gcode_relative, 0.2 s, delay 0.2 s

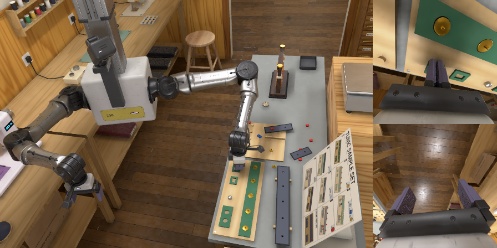R 576 -71 237, 0 0 -100, 0 -100 0, 94. L 318 531 30, 0 0 -100, 100 -9 0, 3. Base. Camera 1348 426 1243, -74 -8 -66, 1 99 -12

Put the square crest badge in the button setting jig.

T2 G91 G1 X0.0 Y0.0 Z0.0 A0.0 B0.0 C0.0 S18.0
